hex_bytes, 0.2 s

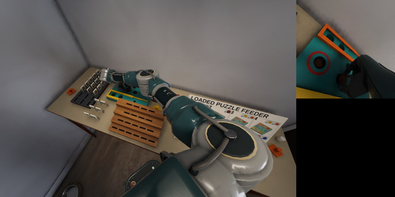R -164 638 548, 21 97 -14, 55 0 84, 10, tips 16 29 124, 15 64 125, 7 43 68, -10 41 60, -22 41 54. Base. Head -34 54. Camera 691, 0 82 58, 100 0 0

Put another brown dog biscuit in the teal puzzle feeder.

7FE80A8308057FE80EFFF800800800800800800800800800800800800800800800800800800800800
